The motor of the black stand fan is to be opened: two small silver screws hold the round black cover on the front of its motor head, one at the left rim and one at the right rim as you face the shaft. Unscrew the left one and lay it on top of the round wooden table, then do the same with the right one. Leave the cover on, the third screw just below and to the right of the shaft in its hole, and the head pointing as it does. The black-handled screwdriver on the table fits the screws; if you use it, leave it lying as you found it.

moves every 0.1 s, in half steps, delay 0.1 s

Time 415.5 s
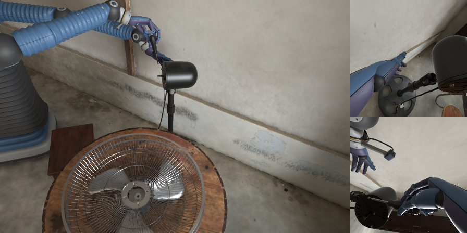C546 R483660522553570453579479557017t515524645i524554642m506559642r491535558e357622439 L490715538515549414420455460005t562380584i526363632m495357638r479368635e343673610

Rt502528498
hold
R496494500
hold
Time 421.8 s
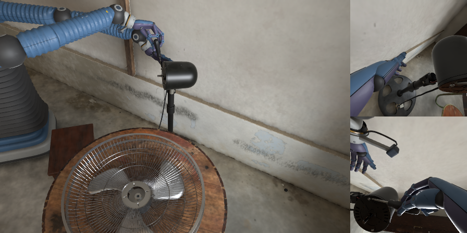C546 R488664521553571453580479557017t515524645i523554642m507559643r491535558e358624440 L490715538515549414420455460005t562380584i526363632m495357638r479368635e343673610

R481488449542522507500e488520460
R488498440554530510500e485528454
R491510437558536511500e487538453
R491518441560538510500e488542455
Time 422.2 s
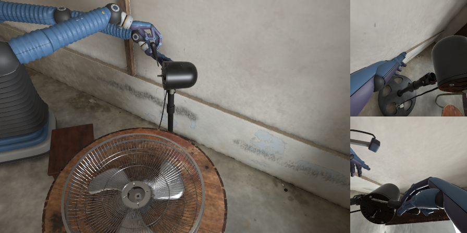C546 R484663512543584467588469537017t515524645i523554642m507559643r491535558e355627431 L489714538515549414420455460005t562380584i526363632m495357638r479368635e343673611

R488522444558538509500
R481526449556538509500i498489496
R475530456555542508500
R471534462555544508500e481540458
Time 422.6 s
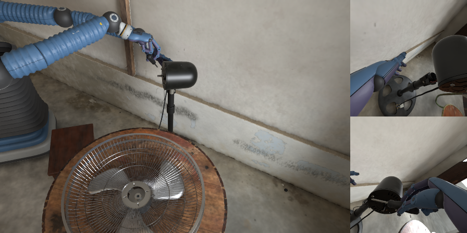C546 R481670502531595496595468497017t515524645i523554642m507559643r491535558e350635420 L490715538515549414420455460005t562380584i526363632m495357638r479368635e343673611

R466538471553544508500e480536461
R460540477552546507500e480538463
R456540488551546507500e483536468
R455540495551548507500
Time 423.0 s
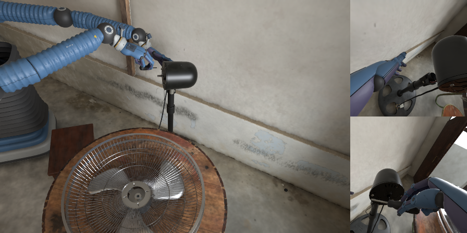C546 R475678496530592524588483456017t515524645i524554643m507559643r491535558e345643410 L490714538515549414420455460005t562380584i526363632m495357638r479368635e343673611

R454540504550550505500
R455538512547550504500
R460536523547550504500e500522496
R466534533546552502500
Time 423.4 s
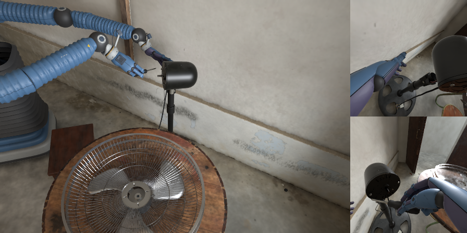C546 R466687497540581544566508425017t515524645i524554643m507559643r491535558e341650404 L490715538515549414420455460005t562380584i526363632m495357638r479368635e343673611

R473528544545554503500
R477526549542554502500
R482520551539552501500
R486516549533546502500
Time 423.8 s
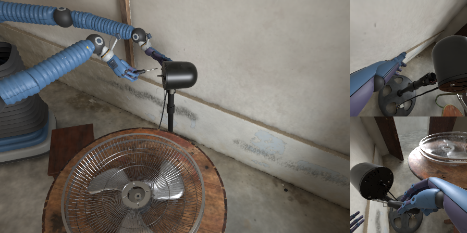C546 R461694506558565549533536413017t515524645i524554643m507559643r491535558e344653407 L489715538515549414420455460005t562380584i526363632m495357638r479368635e343674611

R492506538522530500500e530534531
R497500523513516499500e520554518
R497500514508510499500e517580515
R496498512506510500500e519594520
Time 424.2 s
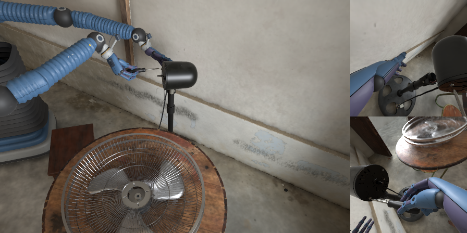C546 R460696513569557544512551415017t515524645i524554643m507559643r491535558e350660412 L489715538515549414420455460005t562380584i526363632m495357638r479368635e343673611

R496500506504508500500e512568514 L492494501
hold
R500490500
hold
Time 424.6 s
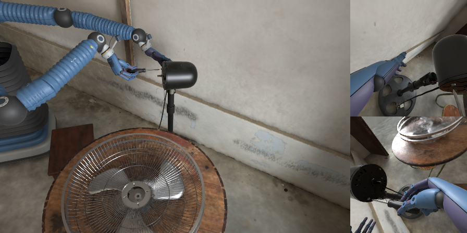C546 R460697514571556543508554416017t515524645i524554643m507559643r491535558e352672414 L490715538515549414420455460005t562380584i526363632m495357638r479368635e343674611

hold
hold
hold
hold
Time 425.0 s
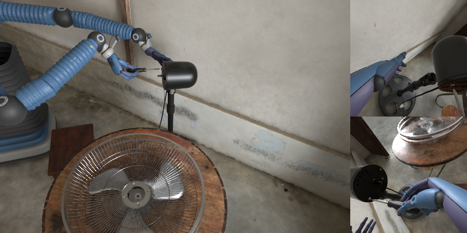C546 R460697514571556543508554416017t515524645i524554643m507559643r491535558e352672414 L490715538515549414420455460005t562380584i526363632m495357638r479368635e343674611

R501494502
R505496502
R505498502
hold
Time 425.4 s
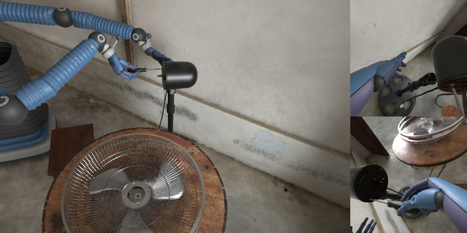C546 R461697514571556543508554416017t515524645i524554643m507559643r491535558e352672415 L490715538515549414420455460005t562380584i526363632m495357638r479368635e343674611

hold
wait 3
R497496503
hold
R499494503
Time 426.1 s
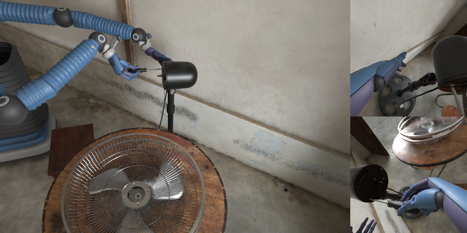C546 R461697515571556543508554416017t515524645i524554643m507559643r491535558e352672415 L490715538515549414420455460005t562380584i526363632m495357638r479368635e343674611

hold
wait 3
R497494499
hold
R500494500
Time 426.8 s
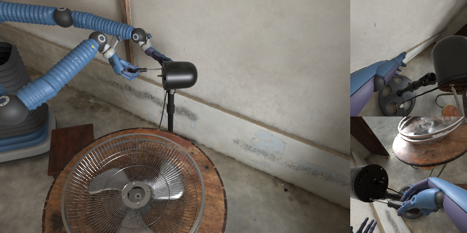C546 R462697514571556543508554416017t515524645i524554643m507559643r491535558e352672415 L490715538515549414420455460005t562380584i526363632m495357638r479368635e343674611

R501494502
R501496502
hold
hold
